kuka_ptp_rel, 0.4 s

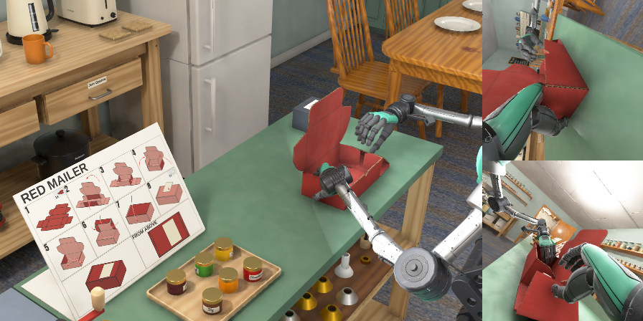R joints 30 39 -20 82 128 -71 -85, 508 -145 894, 12 75 -65, 11 64 76, 40, tips 15 20 124, 21 75 125, 4 76 125, -12 76 121, -28 78 109. L joints 31 39 -32 103 70 -51 -75, 547 100 837, 59 -12 -80, 3 99 -12, 5, tips 12 -37 123, 21 -56 123, 5 -58 124, -13 -60 121, -27 -62 109. Torso joints 233. Base. Camera -76 1454 1805, 47 -72 -50, -83 -55 1

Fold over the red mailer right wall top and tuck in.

R: PTP_REL {A1 0.29, A2 -2.49, A3 -0.15, A4 -2.70, A5 1.13, A6 -1.94, A7 -2.37}
R: GRIP(39.3)
R: SET_thumb({thumb_x 0.3, thumb_y -0.4, thumb_z -1.0})
L: GRIP(0.5)
